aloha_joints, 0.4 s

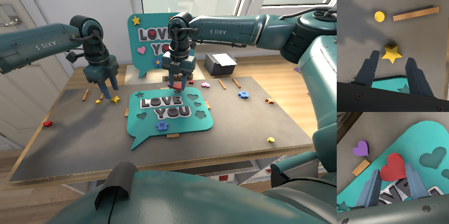R joints 101 36 -101 86 -81 86 -92, 521 -183 60, 0 0 -100, -63 -77 0, 38. L joints 97 16 -96 69 -82 89 -71, 552 73 64, 0 0 -100, 84 -55 0, 43. Torso joints 265. Base. Head -16 48. Camera 105 -22 391, 64 -19 -74, -28 -96 0
[1.698, 0.283, -1.680, 1.198, -1.432, 1.547, -1.243, 0.40, 1.762, 0.626, -1.766, 1.498, -1.412, 1.500, -1.606, 0.35, 0.265, 0.000, 0.000, 0.000, -0.286, 0.836]

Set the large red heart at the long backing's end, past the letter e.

[1.694, 0.278, -1.680, 1.200, -1.435, 1.543, -1.237, 0.40, 1.796, 0.770, -1.780, 1.665, -1.417, 1.505, -1.208, 0.29, 0.265, 0.000, 0.000, 0.000, -0.285, 0.836]
